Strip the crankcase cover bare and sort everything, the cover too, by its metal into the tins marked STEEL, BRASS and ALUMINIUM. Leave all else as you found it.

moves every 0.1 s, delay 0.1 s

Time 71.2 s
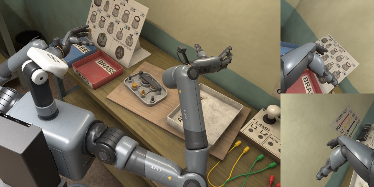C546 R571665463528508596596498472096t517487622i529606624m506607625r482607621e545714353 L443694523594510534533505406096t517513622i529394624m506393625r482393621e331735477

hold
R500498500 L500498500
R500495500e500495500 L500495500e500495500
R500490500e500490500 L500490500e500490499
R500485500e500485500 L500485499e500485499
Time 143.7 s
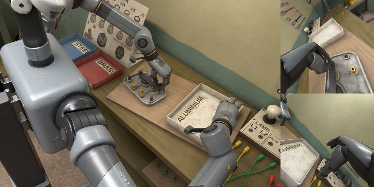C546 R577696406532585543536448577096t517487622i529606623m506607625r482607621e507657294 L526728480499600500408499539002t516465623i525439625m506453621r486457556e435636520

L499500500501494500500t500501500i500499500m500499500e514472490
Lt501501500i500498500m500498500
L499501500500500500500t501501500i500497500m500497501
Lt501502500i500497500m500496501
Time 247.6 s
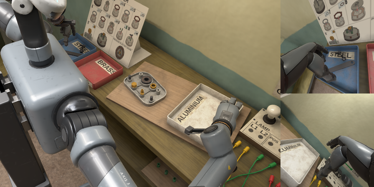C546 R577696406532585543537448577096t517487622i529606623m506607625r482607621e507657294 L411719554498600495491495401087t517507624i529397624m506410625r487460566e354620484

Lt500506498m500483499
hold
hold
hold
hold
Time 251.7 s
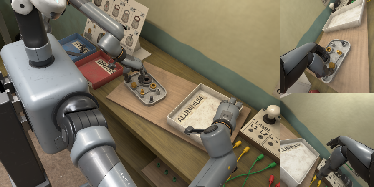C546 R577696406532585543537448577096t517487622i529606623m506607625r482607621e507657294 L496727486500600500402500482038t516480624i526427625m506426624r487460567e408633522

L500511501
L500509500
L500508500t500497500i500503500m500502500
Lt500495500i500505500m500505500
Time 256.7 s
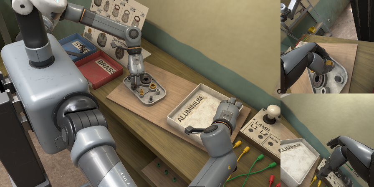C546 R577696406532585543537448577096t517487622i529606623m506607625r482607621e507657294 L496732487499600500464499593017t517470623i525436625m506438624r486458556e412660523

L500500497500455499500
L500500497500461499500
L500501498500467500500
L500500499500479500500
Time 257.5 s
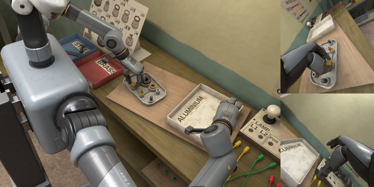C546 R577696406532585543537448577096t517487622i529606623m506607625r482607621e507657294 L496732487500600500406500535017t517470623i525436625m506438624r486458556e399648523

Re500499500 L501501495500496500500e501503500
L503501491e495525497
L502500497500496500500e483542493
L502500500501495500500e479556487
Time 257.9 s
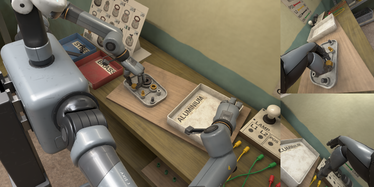C546 R578696405532585543537448577096t517487622i529606623m506607625r482607621e507656294 L497732485500600499405500530017t517470623i525436625m506438624r486458556e396657521

L504499496501496499500e482568479
L502498503501493499500t502485496i499509497m500504499e481574467
L497499511501491500500t501493498i500504498m500502499e482556467
R500500500 L496499510500492501500t500501500i500501500m500500499e489530479
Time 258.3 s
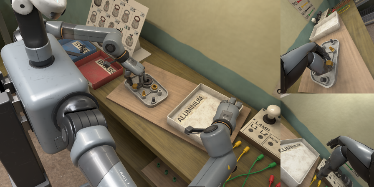C546 R577696406532585543537448577096t517487622i529606623m506607625r482607621e507656294 L497732486500600500402500520017t517470623i525435625m506437624r486458556e388684510

L498499503501496500500i500499500m500500499e497511492
Lt500502500i500499500m500499500
R500500500 L500499499500500500500t500502500i500498500m500498500
R500500499 Lt500503500i500497500m500497500
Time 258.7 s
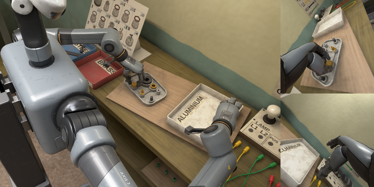C546 R577696406532585543537448577096t517487622i529606623m506607625r482607621e507656294 L496732487500600500401500517021t517473624i525434625m506436624r486458556e387687508

Lt500506500i501493500m500492500r500501504
L500500500i501495500r500502506
Lr500502508
hold
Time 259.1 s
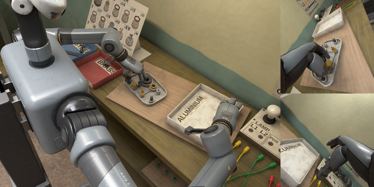C546 R577696405532585543537448577096t517487622i529606623m506607625r482607621e507656294 L496732487500600500401500517033t516478624i526428625m506429624r487459561e387687508

L500500500500501500500r500500504
L500500500500503500500
L500499500500511500500
L499497500500523500500r500500501
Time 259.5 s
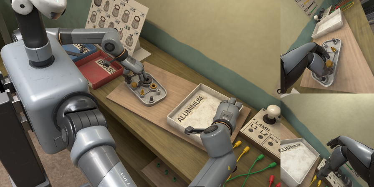C546 R577696405532585543537448577096t517487622i529606623m506607625r482607621e507656294 L496732487500600500403500525034t516479624i526428625m506428624r487460566e387687508

L499497500500535500500
L500499501500546500500
L501500501500552500500e537507506
L501500500500553500500
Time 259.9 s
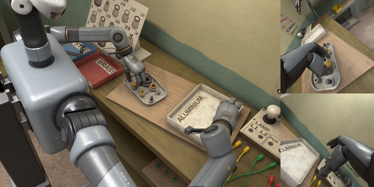C546 R577696406532585542537448577096t517487622i529606623m506607625r482607621e507656294 L496731487500600500437500578034t516479624i526428625m506428624r487460567e398687511

L501500500501553500500
L500500500501553500500
L500500500501553501500
L500500500501553501500
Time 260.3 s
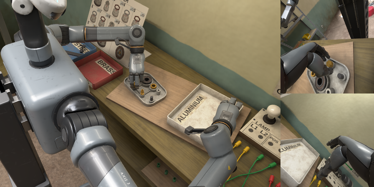C546 R577696406532585542537448577096t517487622i529606623m506607625r482607621e507656294 L496731487501600500502500600034t516479624i526428625m506428624r487460567e413687513

L500500500501553501500e545472507
L500500500501553501500e543458510
L500500502501552501500e540454507
L499501501500552501500e538454502
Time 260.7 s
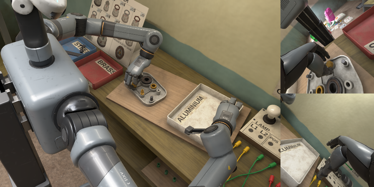C546 R577696406532585542537448577096t517487622i529606623m506607625r482607621e507656294 L497731487500600500573500568034t516479624i526428625m506428624r487460567e433675515

L499500501500553500500e535453498
L499500501500552500500e530454495
L499500501500552501500e524461493
L499500501500552501500
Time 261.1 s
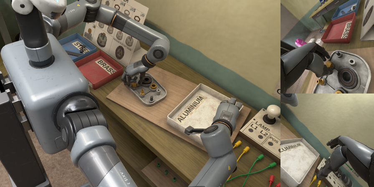C546 R577696405532585543537448577096t517487622i529606623m506607625r482607621e507656294 L497731487500600500599500485034t516479624i526428625m506428624r487460567e450651513

L499500500500552500500e509478496
L500500500500552500500
L500499500500552501500
L499500500500552501500
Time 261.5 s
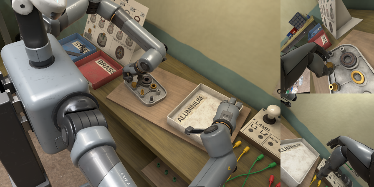C546 R577696406532585543537448577096t517487622i529606623m506607625r482607621e507656294 L497731487500600500557500418034t516479624i526428625m506428624r487460567e452642513

L499500500500552500500
L500500499500551500500
L500500499500550500500e474484510
L500500499500549500500
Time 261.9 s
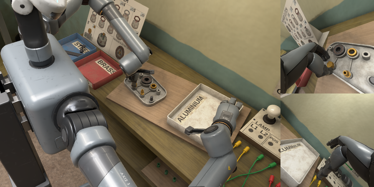C546 R577696405532585543537448577096t517487622i529606623m506607625r482607621e507657294 L497731487500600500482500402034t516479624i526428625m506428624r487460567e444634516

L499500500500546500500
L499499500500542500500
L499500500499539501500
L500500500499535501500
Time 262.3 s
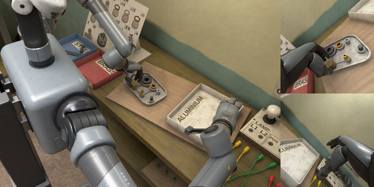C546 R577696406532585543537448577096t517487622i529606623m506607625r482607621e507657294 L497731487500600500430500428034t516479624i526428625m506428624r487460567e433629519

L500500500500532500500
L500500500500529500500
L500501501499524500500
L500503501499518500500t500499500i500503499
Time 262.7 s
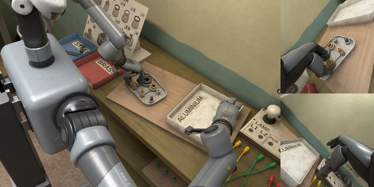C546 R577696406532585543537448577096t517487622i529606623m506607625r482607621e506657294 L497731487500600501405500469034t516479624i526428625m506428624r487460567e421624520

L500503500500511500500t500495500i499507499m500504500
L500502500500504500500
Lt500495500m500504500
Lt500496500i500499500m500504500
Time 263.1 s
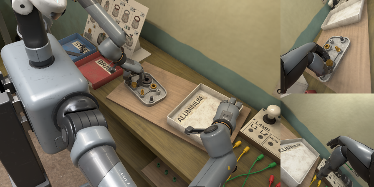C546 R577696406532585543537448577096t517487622i529606623m506607625r482607621e507656294 L497732487500600500402500482025t517474624i525433624m506432624r487460567e420623520

Lt500496500i500498500m500504500
Lt500496500m500504500
Lt500501500m500504500
Lm500504500
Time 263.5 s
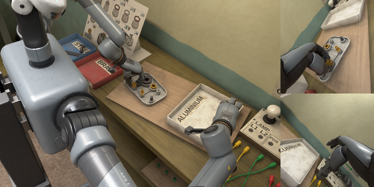C546 R577696406532585543537448577096t517487622i529606623m506607625r482607621e507656294 L496732487500600500402500482021t516472624i525431624m506437624r487460567e419623520

Lt500498499m500499500
Lt501493499i500502500m500501499r500500499
Lt501491499i500503500m500502499r500500497
Lt501492498
Lt501493498i500503499m500503499r500500497
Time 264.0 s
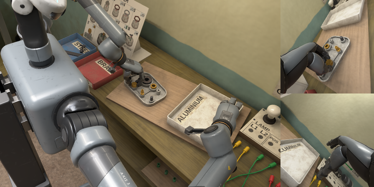C546 R577696406532585543537448577096t517487622i529606623m506607625r482607621e507656294 L496732487500600500402500482019t517470624i525432625m506437624r487460565e419623520

Lt501492498i500504499m500504499r500500497
Lt501490497m500504498r500500497
Lr500500497
Lt501489497i500504499m500504498r500500497
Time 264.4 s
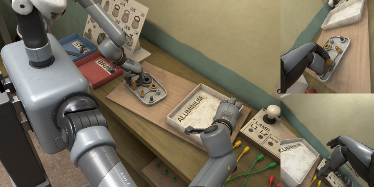C546 R577696406532585543537448577096t517487622i529606623m506607625r482607621e507656294 L496732487500600500402500482017t517469623i525433624m506438624r487460561e419623520

L500499500500496500500i500505499m500504499e502499500
L499499500500490500500r500499498e504502500
L499499500500482500500
L499499499500475500500
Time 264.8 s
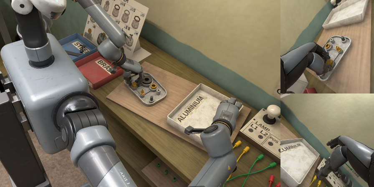C546 R577696406532585543537448577096t517487622i529606623m506607625r482607621e507656294 L496732487500600500403500475017t517468623i525433625m506438624r487459558e420624520

L500499499500471500500m500505498r500499499
L500499499501468499500t501488497i500507499m500506498
L500499499501463499500t501487496i499507498m500507497r500499499e533511496
L500499499500460500500t501486496
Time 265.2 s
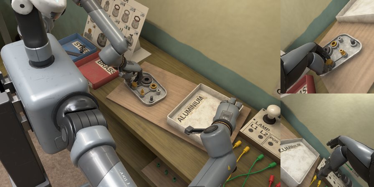C546 R577696406532585542537448577096t517487622i529606623m506607625r482607621e507656294 L496732487500600500422500437016t517468623i525433625m506438624r487458557e427629520

L500499499500457500500t501485495i499508497m500507497
L500499499501453500500i499508498
L501499499501450500500
L501499500500449500500
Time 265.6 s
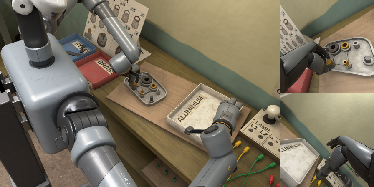C546 R577696406532585542537448577096t517487622i529606623m506607625r482607621e507656294 L496732486500600500487500401016t517468623i525433624m506438624r486457557e446639516

L501499500500449500500
L501499500500449500500e515518493
L501499500500448500500e514509492
L501499500501449500500
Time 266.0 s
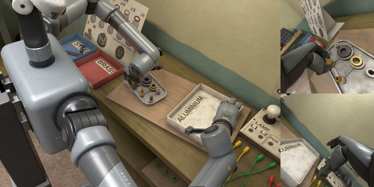C546 R578696406532585542537448577096t517487622i529606623m506607625r482607621e507656294 L497732486500600499553500415016t517468623i525433625m506438624r486457557e451646513

L501499500501449500500
L500499500500449499500e494513503
L500499501500449499500
L500499501500449499500
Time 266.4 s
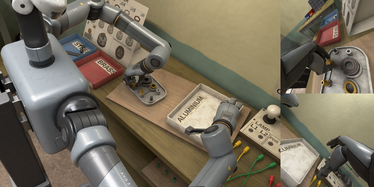C546 R578696406532585543537448577096t517487622i529606623m506607625r482607621e507656294 L497732486500600500598500479016t517468623i525433625m506438624r486457557e452651512

L500499501500449499500
L500499501500448500500
L499499501500448500500
L499499501500449499500
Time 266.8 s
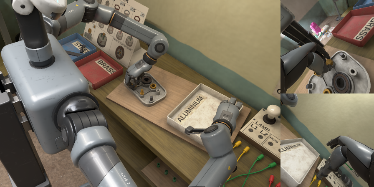C546 R577696406532585543537448577096t517487622i529606623m506607625r482607621e507656294 L498732486500600500584500555015t517468623i525433625m506438624r486457557e444656516

L499499500500449499500
L499499500500448499500
L498499500500448499500
L498499500500449499500
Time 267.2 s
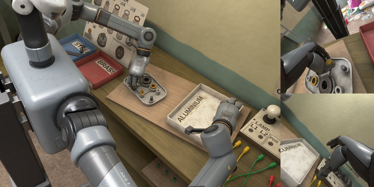C546 R577696406532585543537448577096t517487622i529606623m506607625r482607621e507657294 L498732487500600500520500598015t517468623i525433625m506438624r486457557e427658522

L498500499500449500500
L498500499500449500500
L498499499500453500500
L498500499500459499500
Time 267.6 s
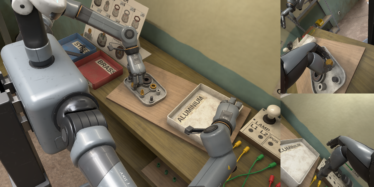C546 R577696406532585543537448577096t517487622i529606623m506607625r482607621e507657294 L497732488499600501437499578015t517468623i525433625m506438624r486457557e405650523

L499500499500463500500e493473498
L499500499500474500500
L499500499500487500500e502483500
L500500499500493500500
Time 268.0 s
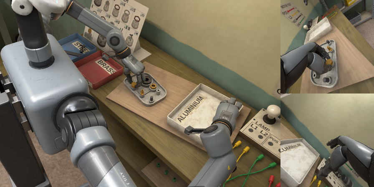C546 R577696406532585543537448577096t517487622i529606623m506607625r482607621e507656294 L496732488500600500410500543015t516468623i525433624m506439624r486457557e403643523

L500500500500495500500t501486496m500506498
L500500500500495501500t500490498i500505499m500504499
L500500500500495501500e505492500
L502501494499496500500e515481500
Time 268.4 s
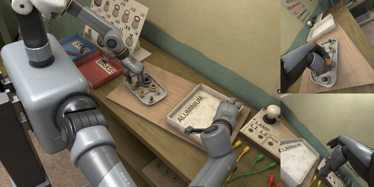C546 R577696406532585543537448577096t517487622i529606623m506607625r482607621e507656294 L496732488500600500406500533016t516468623i525433625m506438624r486457557e405638523

L502503491499496500500e528470498
L498502500501495501500t502488496i500506498m500505498e533458493
L496501506501495501500t502486496e529459490
L497501506500495501500t502486496i499508498m500507498e523470491
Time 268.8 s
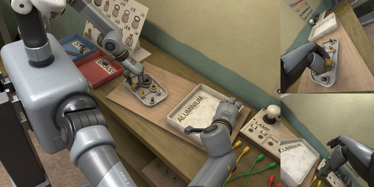C546 R577696406532585542537448577096t517487622i529606623m506607625r482607621e507656294 L497732486501600499404501527016t516468623i525433624m506438624r486457557e416623520

L498501506500495501500t501487496m500506498
L498501507501496501500t500495498i500504499m500503499
R499500502 L499500505t500501500i500500499m500499500
Lt500501500i500499500
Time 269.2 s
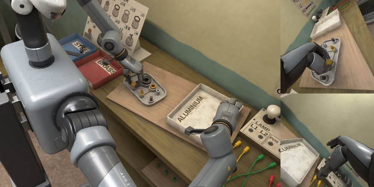C546 R577696405532585543537448577096t517487622i529606623m506607625r482607621e506656294 L496731488500600499402500521016t516468623i525433624m506438624r486457557e423616517

L500501501500500500500t500501500i500498500m500498500
R500499500 L500500500t500502500i500498500m500497500
Lt500504500i500496500m500496500
Lt500508500i501493500m500492500r500501504
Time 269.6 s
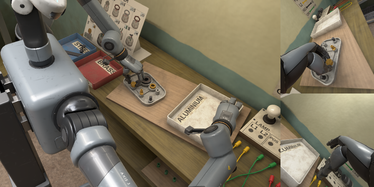C546 R577696406532585543537448577096t517487622i529606623m506607625r482607621e507656294 L496732488500600499402500521020t516470623i526430624m506436624r486457557e423616517

Lt500507500i500495500r500502506
Li500499500r500502507
Li500503500r500501505
L500501499500502500500r500500504
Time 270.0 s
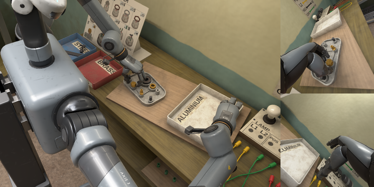C546 R577696406532585543537448577096t517487622i529606623m506607625r482607621e507656294 L496732488500600499402500521034t516478623i526425624m506428624r487460563e423616517

R500500500 L501500498500504500500
L501499499499508500500t501501500
L501498500499513500500r500500501
L499497502500515499500t500501500
